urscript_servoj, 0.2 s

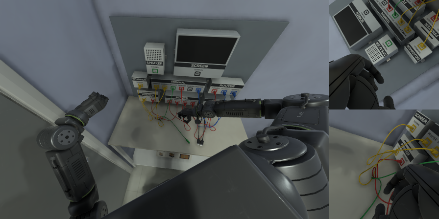R joints 34 79 -74 111 61 -16 22, 414 -295 1008, -2 21 -98, 92 38 7, 10, tips 14 23 90, 15 56 92, 5 36 62, -9 34 55, -18 33 50. L joints 11 2 -6 130 33 -62 -102, 539 97 1265, 98 5 -18, -5 100 0, 14, tips 14 -21 90, 14 -58 91, 5 -37 62, -8 -34 55, -18 -33 50. Torso joints 940. Base. Head -25 52. Camera 121 -33 1603, 56 -26 -79, -42 -91 0
servoj([0.5943, 1.3870, -1.2838, 1.9451, 1.0610, -0.2785, 0.3824]) # right
rq_move(223) # right
set_thumb([0.014, 0.023, 0.090]) # right
set_index([0.015, 0.056, 0.092]) # right
set_middle([0.005, 0.036, 0.062]) # right
set_ring([-0.009, 0.034, 0.055]) # right
set_little([-0.018, 0.033, 0.050]) # right
servoj([0.1873, 0.0311, -0.1048, 2.2673, 0.5803, -1.0871, -1.7777]) # left
rq_move(211) # left
set_thumb([0.014, -0.021, 0.090]) # left
set_index([0.014, -0.058, 0.091]) # left
set_middle([0.005, -0.037, 0.062]) # left
set_ring([-0.008, -0.034, 0.055]) # left
set_little([-0.018, -0.033, 0.050]) # left
set_torso([0.940])
set_base([0.000, 0.000, 0.0000])
set_head([-0.4344, 0.9079])

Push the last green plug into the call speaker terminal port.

servoj([0.1791, 1.4111, -1.0341, 1.9583, 0.6144, -0.1424, 0.9891]) # right
rq_move(222) # right
set_index([0.014, 0.055, 0.091]) # right
set_little([-0.017, 0.033, 0.050]) # right
servoj([0.1871, 0.0306, -0.1052, 2.2678, 0.5789, -1.0873, -1.7773]) # left
rq_move(210) # left
set_ring([-0.008, -0.035, 0.054]) # left
set_base([0.000, 0.000, -0.0001])
